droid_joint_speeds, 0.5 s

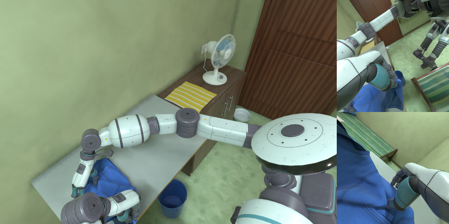R joints 125 -10 -85 43 -67 66 132, 818 354 63, -1 1 -100, -11 99 1, 49, tips 22 23 153, 30 92 155, 6 93 154. L joints 99 77 -44 113 127 -94 -52, 538 358 166, -9 1 -100, 10 99 0, 0, tips 20 -45 154, 30 -62 155, 7 -60 155. Torso joints 288. Camera 267 518 970, 40 -61 -69, -84 -55 0

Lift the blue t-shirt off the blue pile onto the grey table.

[0.02, -0.01, -0.02, -0.03, -0.01, 0.05, 0.01, 0.72, -0.001, 0.011, 0.000, 0.000, -0.016, 0.000, 0.000, -0.016, 0.000, 0.00, 0.00, 0.00, 0.00, 0.00, 0.00, 0.00, 1.00, 0.000, 0.000, 0.000, 0.000, 0.000, 0.000, 0.000, 0.000, 0.000, 0.000]
